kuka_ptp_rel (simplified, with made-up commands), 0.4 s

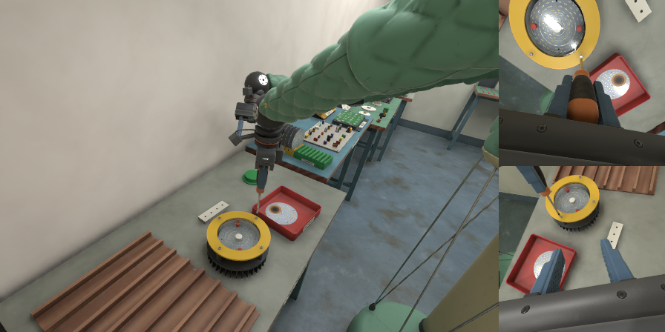R joints 43 45 -44 91 96 -72 -57, 834 -241 265, 7 71 -70, 99 -10 0, 50. L joints 100 14 -125 91 101 -58 68, 785 -52 232, 0 0 -100, -5 -100 0, 27. Torso joints 885. Base. Camera 841 551 658, -2 -85 -53, -100 -3 9

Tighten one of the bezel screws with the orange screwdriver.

L: PTP_REL {A1 2.18, A2 -1.60, A3 -3.46, A4 -0.03, A5 2.94, A6 2.82, A7 43.07}
L: GRIP(0.5)
